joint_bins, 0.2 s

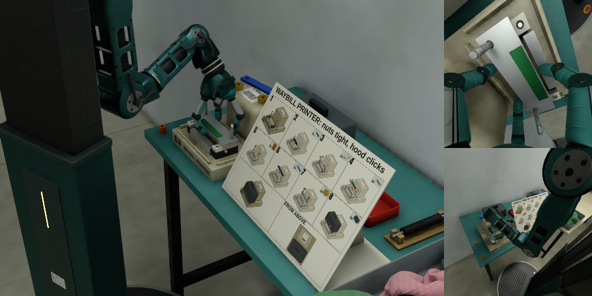R joints 2 -5 113 -40 -99 -108, 351 -82 87, 0 0 -100, -11 99 0, 76, tips 0 -46 152, 40 23 153, -41 23 152. Torso joints 758. Base. Camera -843 -955 994, 68 49 -55, 59 -81 0

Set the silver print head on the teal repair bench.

128 128 126 128 129 130 131 128 128 128 128 128 128 128 128 128 128 128 128 128
